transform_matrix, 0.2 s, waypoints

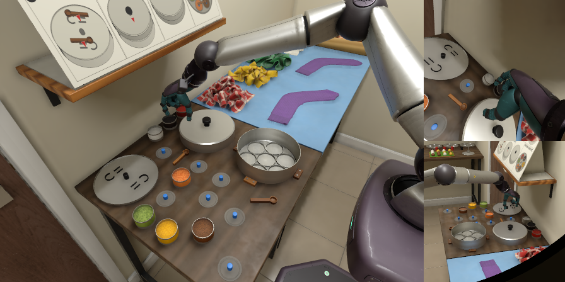R 707 -26 984, -1 0 -100, 98 20 -1, 44, tips 15 7 125, 15 87 125, 6 43 74, -10 40 66, -21 39 60. Base. Camera 226 444 1465, 44 -60 -67, -82 -57 -3
matrix: -0.197 0.980 -0.006 0.707 0.980 0.197 0.002 -0.026 0.003 -0.006 -1.000 0.984; gripper: 0.044; thumb: 0.015 0.007 0.125; index: 0.015 0.087 0.125; middle: 0.006 0.043 0.074; ring: -0.010 0.040 0.066; little: -0.021 0.039 0.060
base: 0.000 0.000 0.000

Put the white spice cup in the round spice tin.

matrix: -0.239 0.971 0.000 0.765 0.971 0.239 0.006 -0.016 0.006 0.002 -1.000 0.946; thumb: 0.015 0.006 0.125; ring: -0.010 0.040 0.067
